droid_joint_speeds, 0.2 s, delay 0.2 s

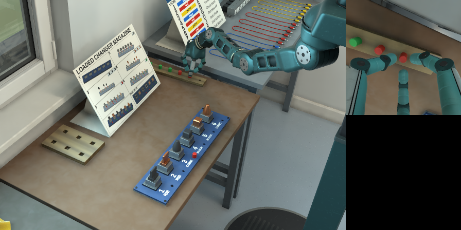R joints 30 48 44 23 -49 148, 650 -276 54, 13 -1 -99, -99 10 -13, 27, tips 0 -22 152, 19 11 152, -19 11 152. Torso joints 617. Base. Camera -172 1343 1264, 38 -68 -63, -85 -52 5

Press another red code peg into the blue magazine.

[-0.01, 0.05, -0.30, 0.10, 0.27, -0.14, 0.81, 0.000, 0.000, 0.000, 0.000, 0.000, 0.000, 0.000, 0.000, 0.000, 0.000, 0.000, 0.000, 0.00]
